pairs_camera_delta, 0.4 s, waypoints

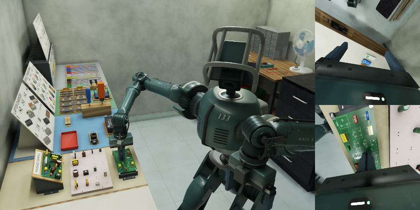R -178 258 1403, 0 91 42, -96 12 -27, 3. L 236 251 755, 0 90 43, 56 36 -75, 110. Base. Camera 865, 0 -90 -43

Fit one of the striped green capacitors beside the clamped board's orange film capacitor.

R: position x=+0 y=-11 z=-5 rotation rx=+0.2 ry=-0.3 rz=-0.1 grip=+14 | L: position x=+0 y=+0 z=+0 | base forward=+0 left=+0 turn_left=+0.0
